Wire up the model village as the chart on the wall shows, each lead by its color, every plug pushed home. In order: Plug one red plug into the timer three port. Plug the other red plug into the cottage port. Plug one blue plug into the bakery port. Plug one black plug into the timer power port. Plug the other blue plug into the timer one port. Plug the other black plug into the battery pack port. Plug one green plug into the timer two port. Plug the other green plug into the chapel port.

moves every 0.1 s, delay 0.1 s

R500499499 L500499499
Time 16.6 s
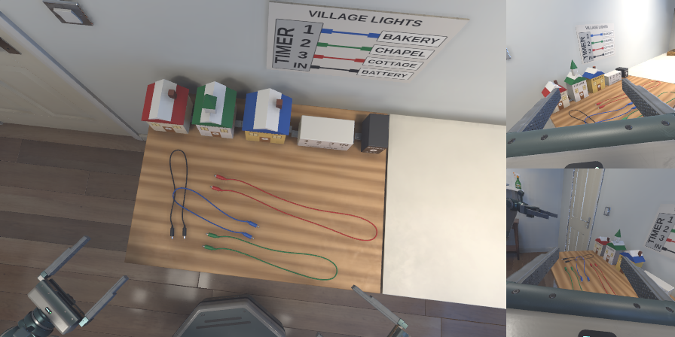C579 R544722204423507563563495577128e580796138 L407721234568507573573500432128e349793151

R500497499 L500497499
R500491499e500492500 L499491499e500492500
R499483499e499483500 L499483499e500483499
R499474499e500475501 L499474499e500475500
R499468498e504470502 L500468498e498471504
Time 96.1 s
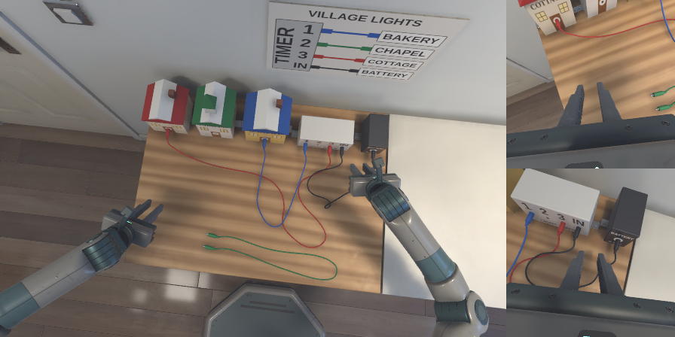C579 R575776300496586551600500508028e627739199 L421767270518586548593500464028e347687184

R436499468500478501500
R436500468499478501500
R435500468499478501500
R436501467499478500500
R436500467500479500500
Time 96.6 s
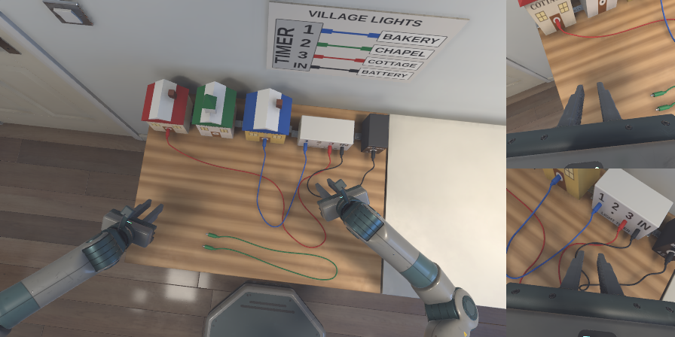C579 R547776286480586547592500540028e622742199 L421767270518586548593500464028e347687184

R437500467500479501500
R437500467500478501500
R437500467500478501500
R437499467500478501500
R437499467500479501500
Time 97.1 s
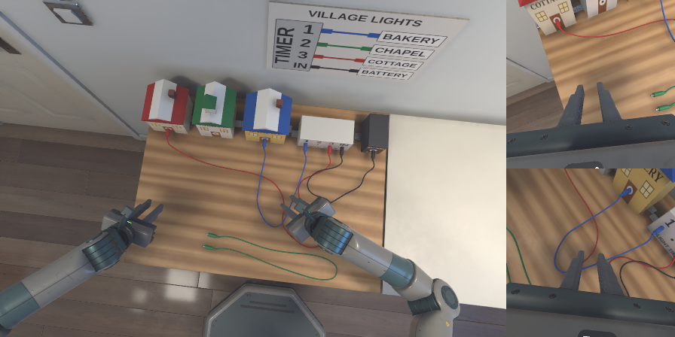C579 R519776272466586538574499567028e613745204 L421767270518586548593500464028e347687184

R438499467500479500500
R438500466500478500500
R438500466500478500500
R439500466500479501500
R442499467500480501500
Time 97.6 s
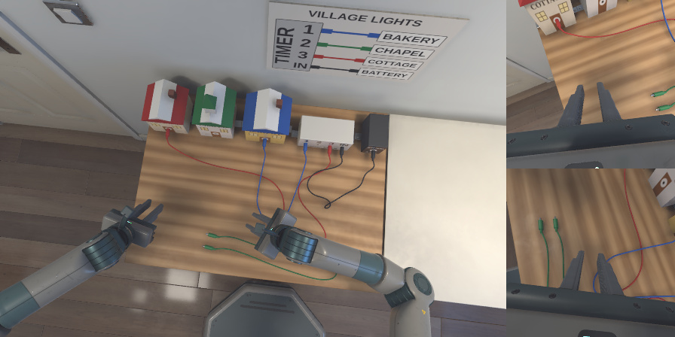C579 R492777257455586525548499588028e598746210 L421767270518586548593500464028e347687184

R447499470500481500500e461501511
R457499476500484500500
R468499481500488500500
R482499489
R492499494
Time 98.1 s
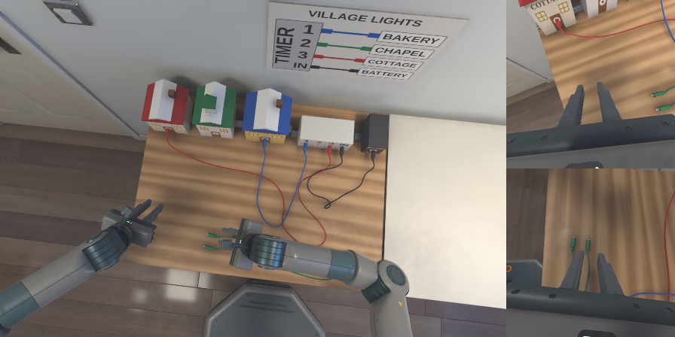C579 R471777246451586514525499597028e581747215 L421767270518586548593500464028e347687184

hold
hold
hold
R497505500500500501497
R494511501500500501497
R489520502
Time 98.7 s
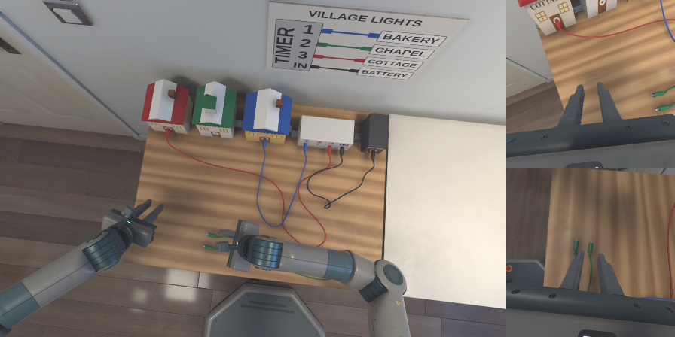C579 R470777246450586513525499597026e581747215 L421767270518586548593500464028e347687184

R486524503500500500500
R485525502
R487523502
R490518502500500500500
R494512501
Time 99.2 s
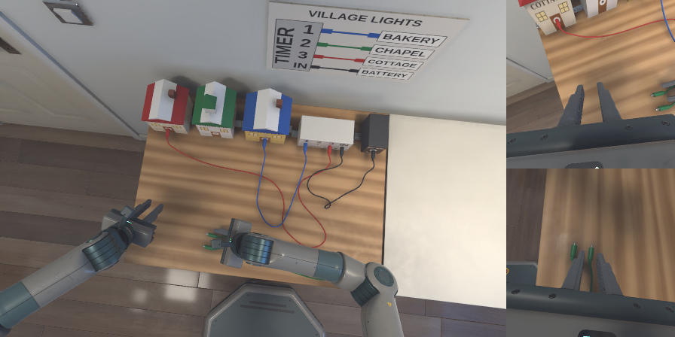C579 R464787247450586513525500597025e576750213 L421767270518586548593500464028e347687184

R497506500
hold
hold
R501499499500500500475
hold
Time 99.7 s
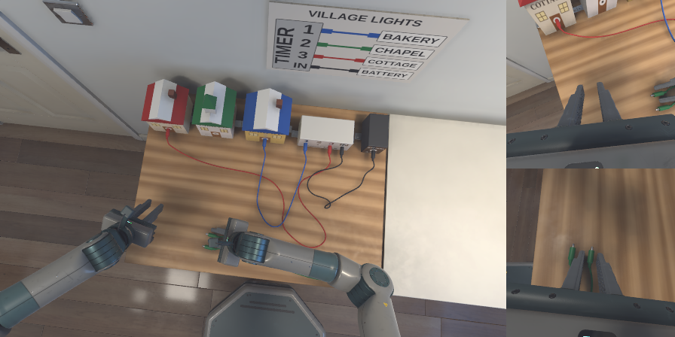C579 R462791248450586512525500597025e574752212 L421767270518586548593500464028e347687184

hold
hold
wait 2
R501491499500502500500
R503482501500505500500
R513475509500511500500
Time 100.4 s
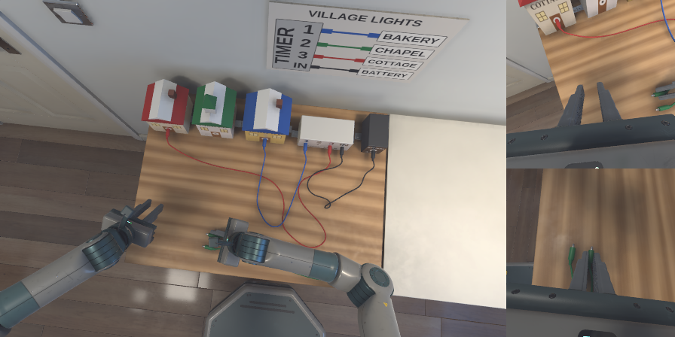C579 R462789248450586513526500597011e574751212 L421767270518586548593500464028e347687184

R525473518500517500500
R540477528500522500500
R551484535500525500500
R557490539500526500500
R559494541501526500500
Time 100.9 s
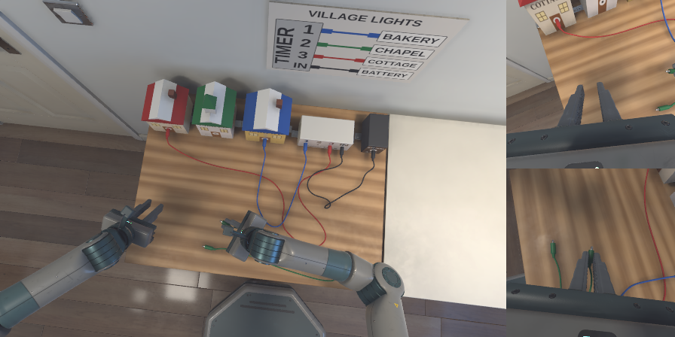C579 R476780258456586526552501585011e581749213 L421767270518586548593500464028e347687184

R560496540501526500500
R560497540501526500500
R561497540500526500500
R561497540500526499500e516499495
R561497539500526499500
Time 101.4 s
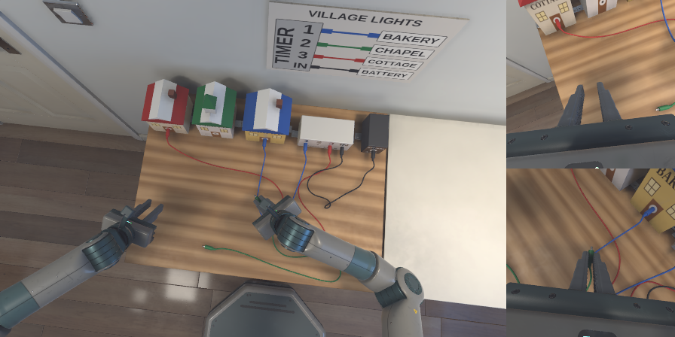C579 R502779277469586541581501559011e593749210 L421767270518586548593500464028e347687184

R561497539500526499500
R561497539501526499500
R561498539501526500500
R560499540501526500500
R558501541501526500500
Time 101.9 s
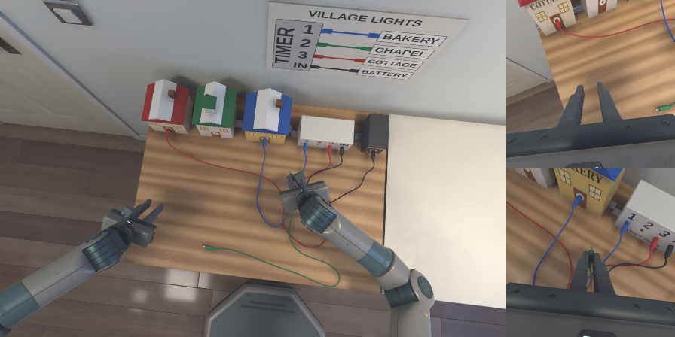C579 R529778295487586550597501523011e599747209 L421767270518586548593500464028e347687184

R550504539500524499500
R539507536500521499500e498483515
R525509529501515499500e500479517
R514508521501510500500e501479515
R506505511e500487509
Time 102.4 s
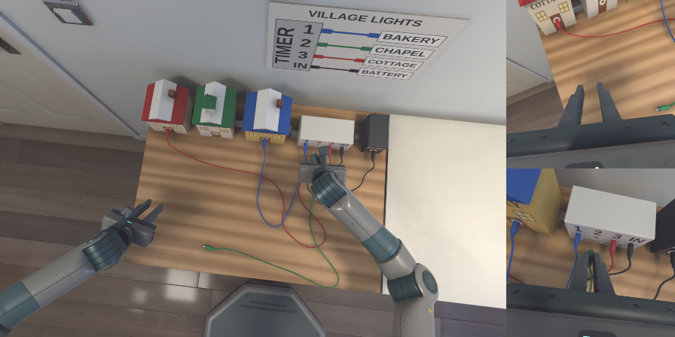C579 R547782312505586551600500491011e599740215 L421767270518586548593500464028e347687184

R502502504e499493505
hold
R500499499500500500500
R501499499
R501499500
R501499502
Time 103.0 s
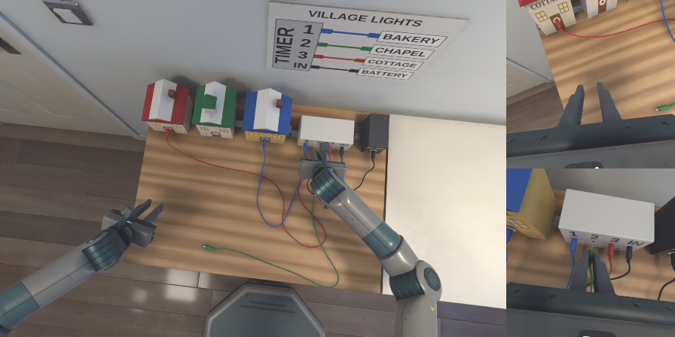C579 R547782313505586551599500489011e600738216 L421767270518586548593500464028e347687184

R502499505
R502498506
R502498506
R501498506501500500500
R502499507
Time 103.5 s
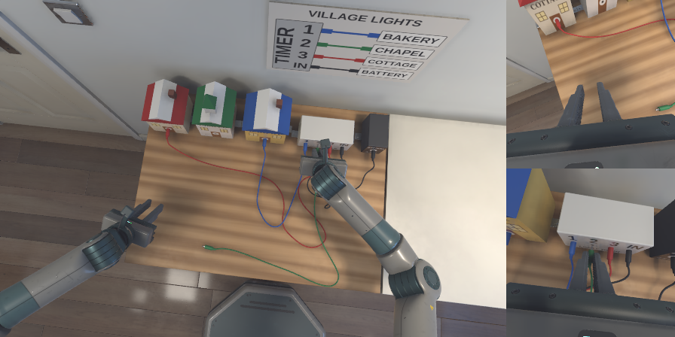C579 R548782315505586551599500489011e599737217 L421767270518586548593500464028e347687184

R501499508
R502498510502500500500
R502498511
R502498512503500500500
R502498511
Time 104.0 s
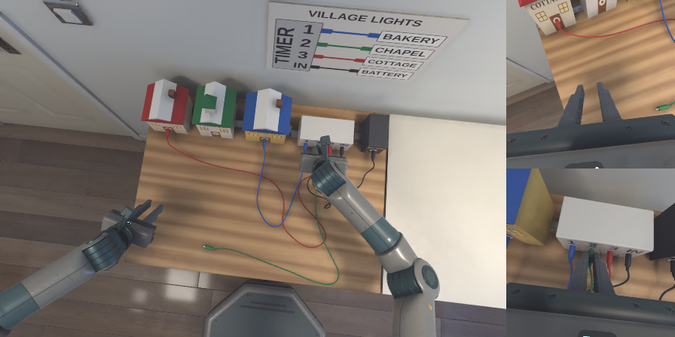C579 R548782317506586551599500489011e597736218 L421767270518586548593500464028e347687184

hold
hold
R502498508504500500500
hold
hold
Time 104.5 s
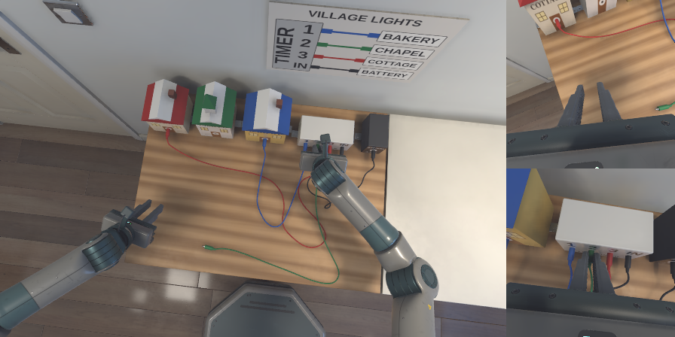C579 R548782318506586550599500488010e597736219 L421767270518586548593500464028e347687184

R501498502502500500500
R500499498501500500500
R500499497
R500499497
hold
hold
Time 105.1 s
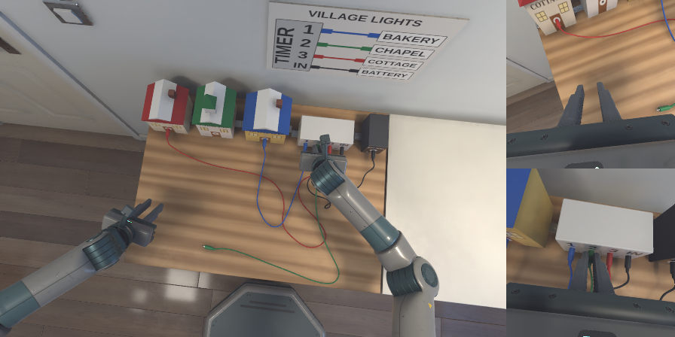C579 R548782318506586551599500488010e597736218 L421767271518586548593500464028e347687184

hold
R500499499500500500512
R500499500
hold
hold
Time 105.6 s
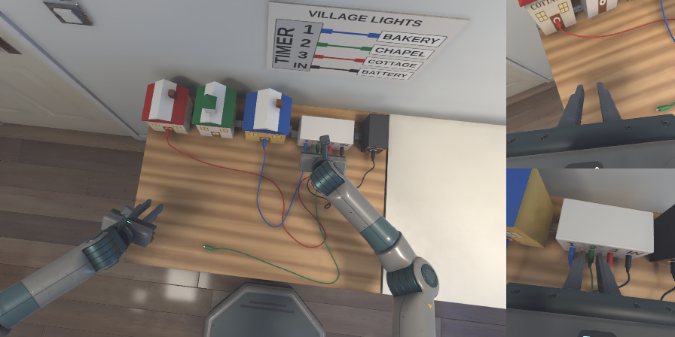C579 R548782318506586551599500488022e597736218 L421767270518586548593500464028e347687184

hold
hold
hold
R500492493500499501506
R496486486500498500500
R487483474500493500500
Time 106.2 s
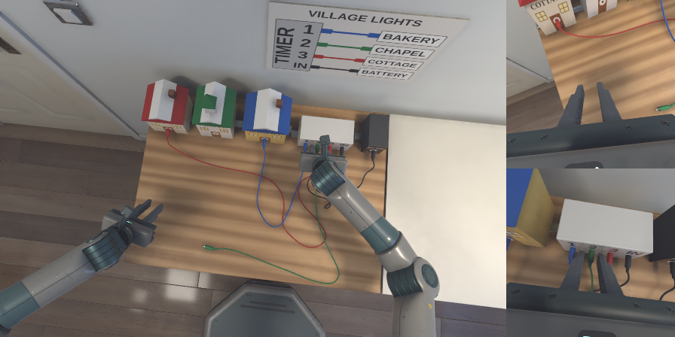C579 R548781317506586551599500489028e598736218 L421767270518586548593500464028e347687184

R475484464500487500500
R464488457500482500500
R456492453501478500500
R451497451501475500500
R450499451500474501500
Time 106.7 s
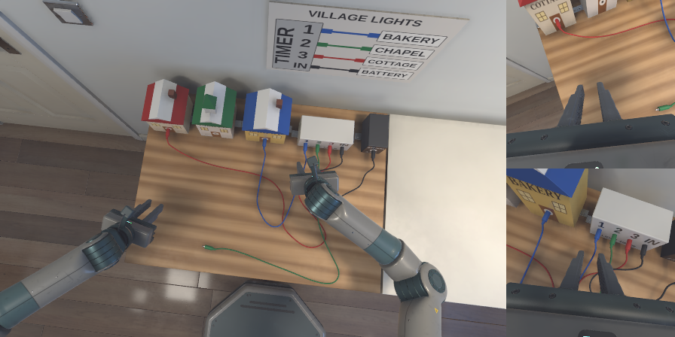C579 R534776301494585552599500512028e603738215 L421767270518586548593500464028e347687184

R449500451500473501500
R449500451500473501500
R448501450500473501500
R449500450500473501500
R449500450501473501500
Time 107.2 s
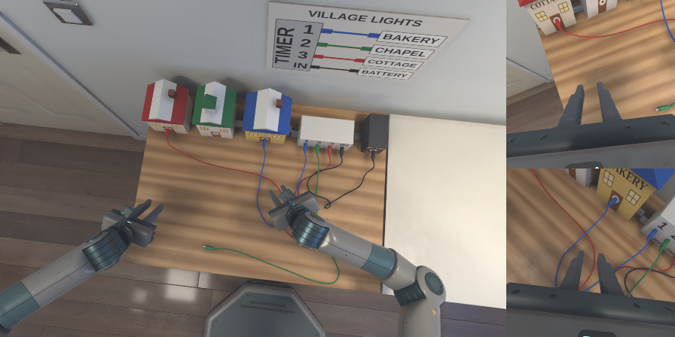C579 R512776280474585546587500550028e603742212 L421767270518586548593500464028e347687184

R450500450501473501500
R450500450500473501500
R450500449500473501500
R450500449500473501500
R451500449500473501500
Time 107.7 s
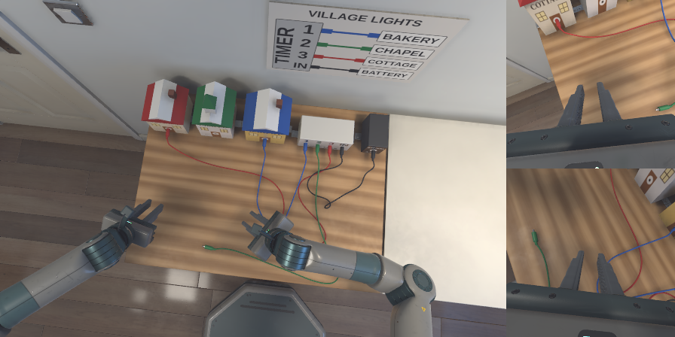C579 R487777256455584531557499582028e596744213 L421767270518586548593500464028e347687184

R453500451500474501500
R458500455500477501500
R466500463500481502500
R475499472500486501500
R486499483500492501500
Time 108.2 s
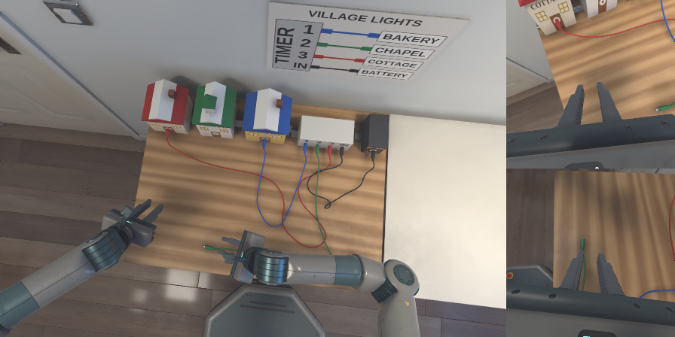C579 R471777239447583517529499596028e588744215 L421767270518586548593500464028e347687184

hold
hold
hold
hold
R497505500500500500497
R493512501
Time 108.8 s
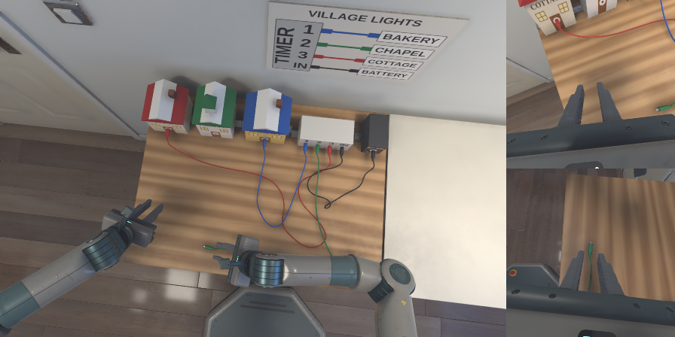C579 R468777236446583514524500597025e586745216 L421767270518586548593500464028e347687184

R488520502
R485524503
R484524503
R486522502500501500500
R489517502
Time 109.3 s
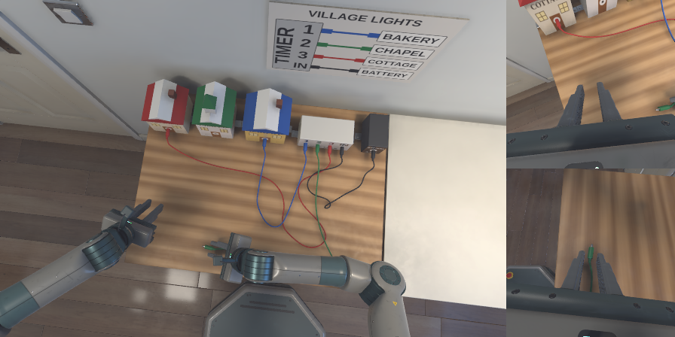C579 R462786237446583513524500597025e581748214 L421767270518586548593500464028e347687184

R492511501
R496506500
R499502500
hold
R501499499500500500475
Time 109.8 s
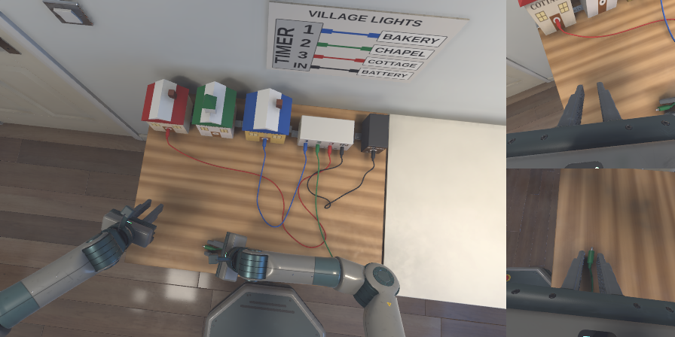C579 R459791238446583514525500597025e578750213 L421767270518586548593500464028e347687184

hold
hold
hold
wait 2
R501492500500502500500
R501484503500505500500
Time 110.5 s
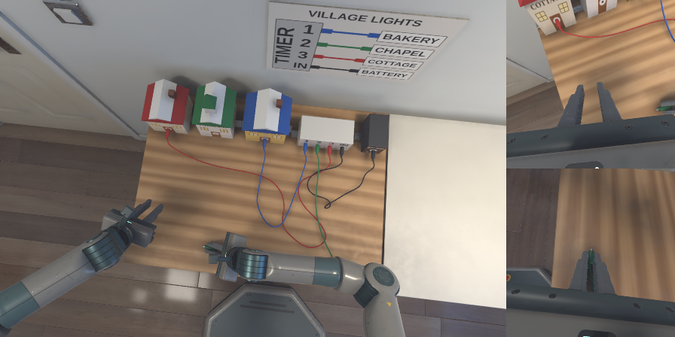C579 R459791238446583514525500597011e578750213 L421767270518586548593500464028e347687184

R501476512498511501500
R501474524496517502500
R501477538494523503500
R502482550493527504500
R503489558493530504500
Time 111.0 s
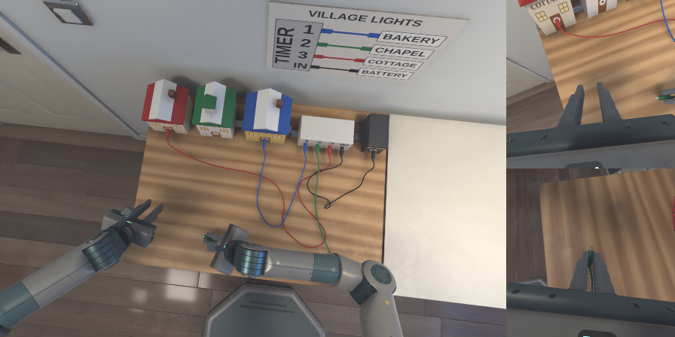C579 R459782248448583521546506589011e575749215 L421767270518586548593500464028e347687184

R502492561493530505500
R502495562494531506500
R503496563495531508500
R503496563496531508500
R503496563496531509500
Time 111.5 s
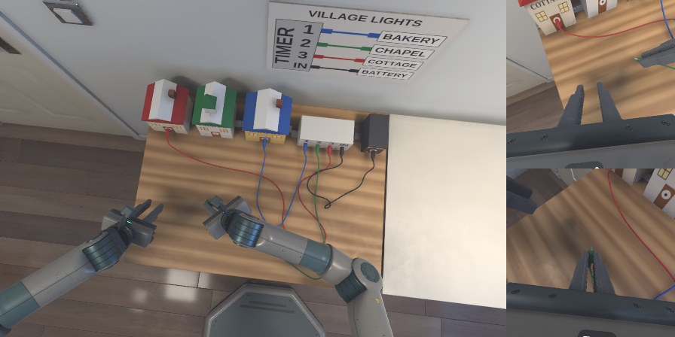C579 R460779275454582534579521558011e566747216 L421767270518586548593500464028e347687184

R503496563497531509500
R504497564498531509500e473486509
R504499564499531509500e477474517
R504500564500530509500e479464522
R505503559501527508500e479462521
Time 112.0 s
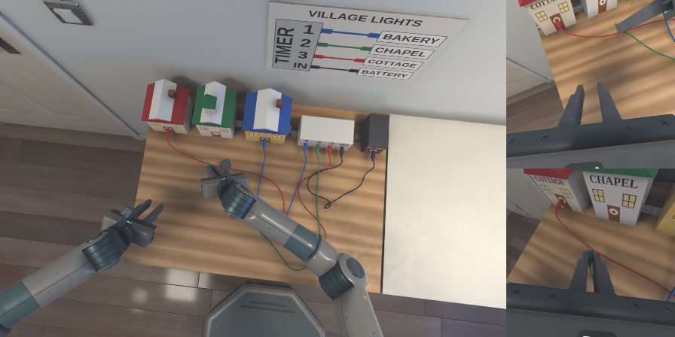C579 R461779303462579549593534516011e555742219 L421767270518586548593500464028e347687184

R506505551501522506500e477464517
R506507537501516503500e479470513
R506507525501510501500e483477509
R504504513501505500500e489486504
Re493492502
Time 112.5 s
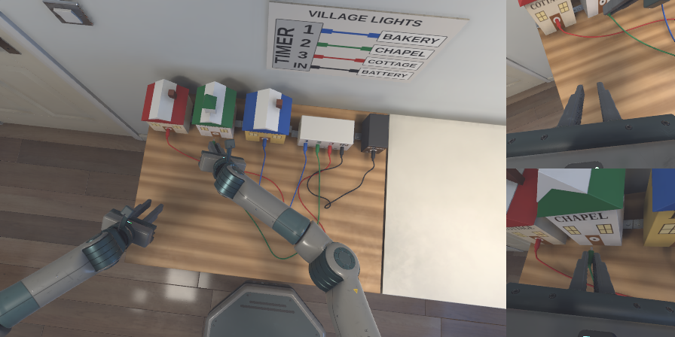C579 R462782322473576559591540490011e546727227 L421767270518586548593500464028e347687184

hold
hold
hold
R501498502
R502498505500501501500e495492503
R503498506e495490504
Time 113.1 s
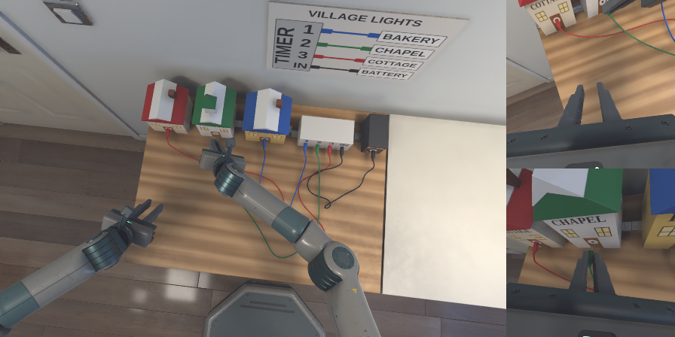C579 R463783323473576559591540490011e546726227 L421767270518586548593500464028e347687184

R503498506e495489504
R502498506e493491501
R502498506e491493501
R503499507501500500500e491495500
R505499509502500499500
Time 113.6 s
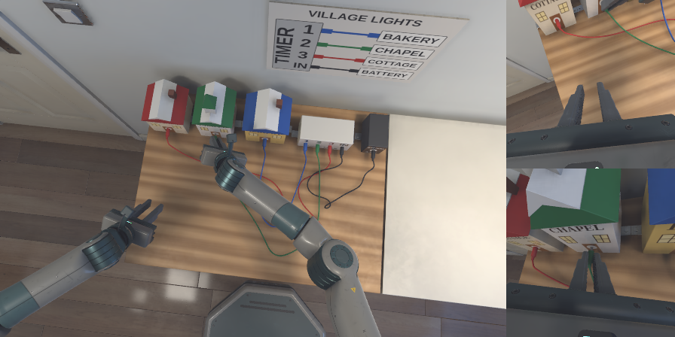C579 R463782326473576559591541489011e544723228 L421767270518586548593500464028e347687184

R506500510
R507500511
hold
R506500507
hold
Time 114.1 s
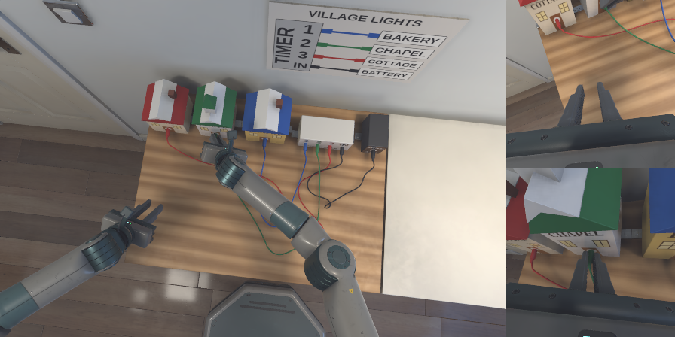C579 R463782328472576558591541490011e543721229 L421767270518586548593500464028e347687184

hold
hold
R503499502
R501499497501501500500
hold
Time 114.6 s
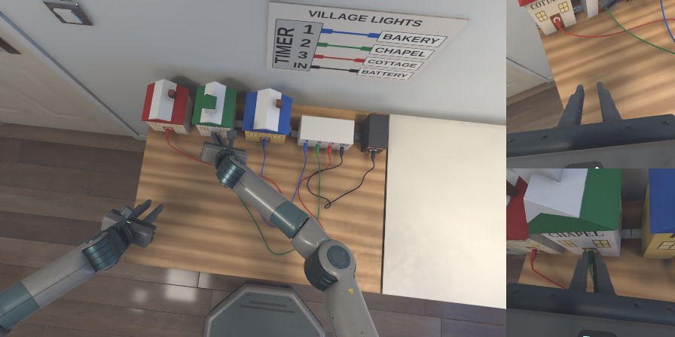C579 R463782328472576559591541490011e543721229 L421767270518586548593500464028e347687184

R501498497
hold
hold
hold
R501498498500501500511
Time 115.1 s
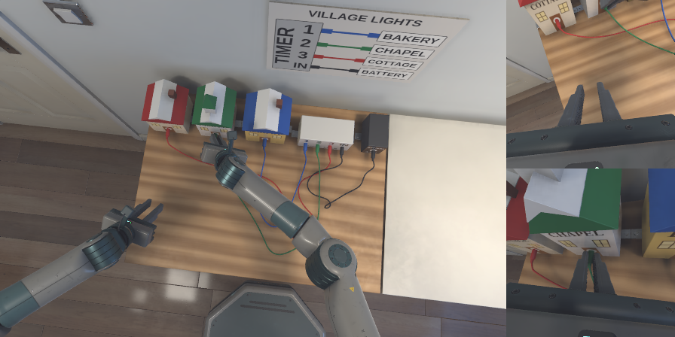C579 R463782328473576559591541490011e544722229 L421767270518586548593500464028e347687184

R501499499
R501499500
hold
R501498499
hold
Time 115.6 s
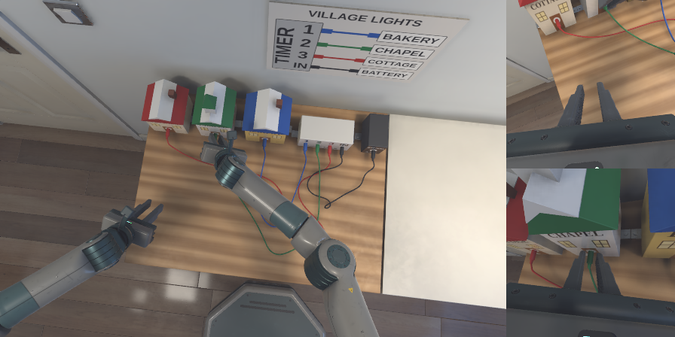C579 R463783328473576559591541489022e543722229 L421767270518586548593500464028e347687184

hold
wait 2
R503492492
R504485484
R504475472
R500467461
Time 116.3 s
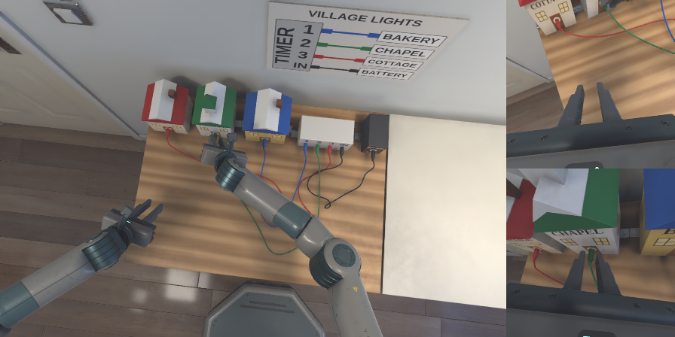C579 R464778324473576559591541489022e549723229 L421767270518586548593500464028e347687184

R497460453
R493457449
R492458450
R491461452500499500538
R493468461
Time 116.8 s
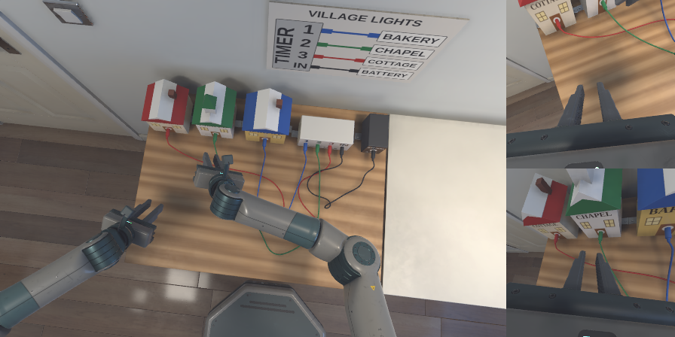C579 R462763305473575560591541489022e557723231 L421767270518586548593500464028e347687184

R494475471
R497484483
R498492491
hold
hold
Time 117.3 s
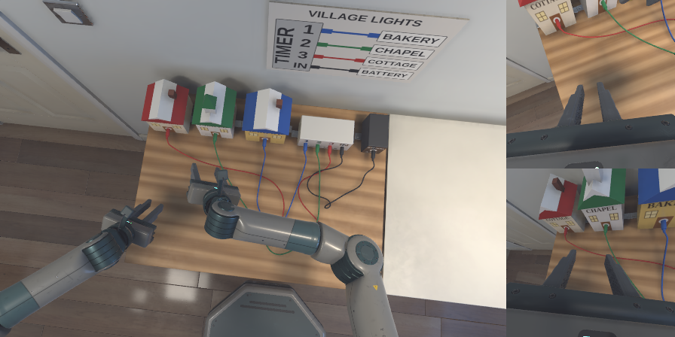C579 R460755296472575560591541490060e559721231 L421767270518586548593500464028e347687184

hold
hold
hold
hold
hold
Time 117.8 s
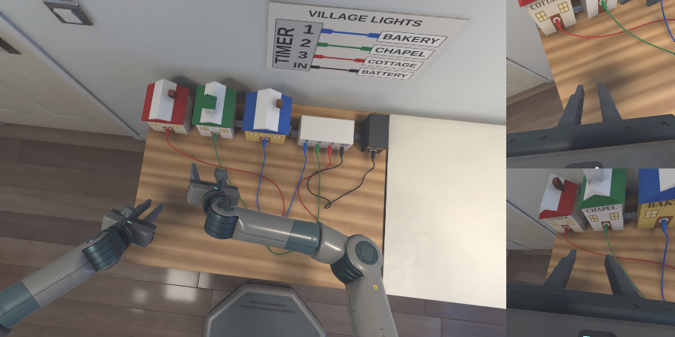C579 R460755296472576559591541490060e558721231 L421767270518586548593500464028e347687184

hold
hold
hold
hold
hold
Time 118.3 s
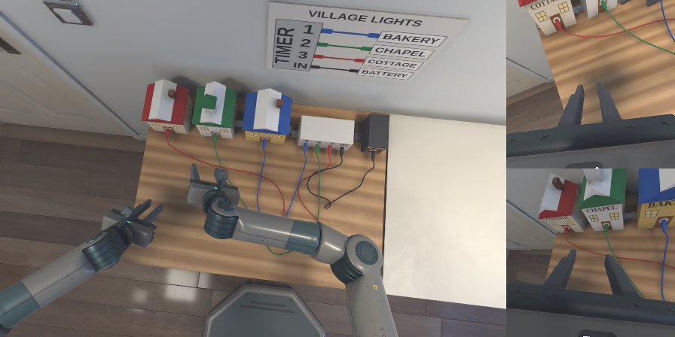C579 R460755296472576559591541490060e558721231 L421767270518586548593500464028e347687184

done
